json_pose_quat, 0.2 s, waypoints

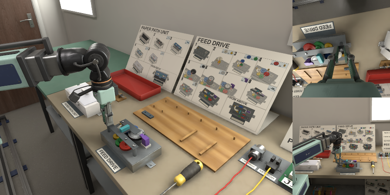R 460 -294 90, 0 0 -100, 13 99 0, 16. Base. Camera 203 -847 512, 54 68 -50, 77 -63 -4
{"arm": {"position": [0.460, -0.294, 0.090], "rotation": [0.000, 0.064, 0.998, 0.002], "gripper": 0.016}, "base": [0.000, 0.000, 0.000]}

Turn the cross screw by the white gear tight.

{"arm": {"position": [0.461, -0.295, 0.089], "rotation": [0.000, -0.239, 0.971, 0.001]}}
